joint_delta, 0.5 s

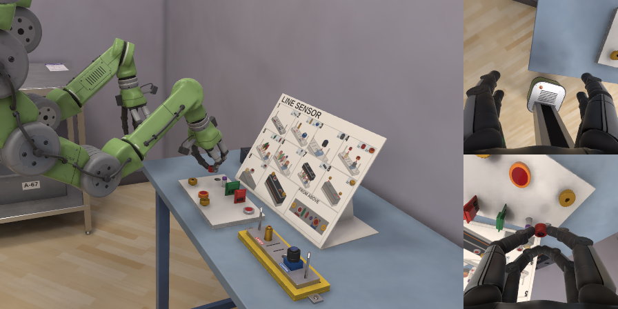R joints -31 18 26 78 144 113 51, 588 113 87, 40 26 -88, -54 84 0, 15, tips 19 -15 146, 18 16 146, -18 7 146, -18 -4 146. L joints 31 -38 85 76 126 155 -164, 406 339 106, 19 -10 -98, 28 -95 15, 126, tips 18 74 147, 18 -74 147, -18 -74 147, -18 74 147. Torso joints 734. Base. Camera 231 -1022 598, 31 87 -38, 95 -31 6

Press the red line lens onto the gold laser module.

R632442561551490599369485t500521490i500470484m500472483r500528482 B500500500
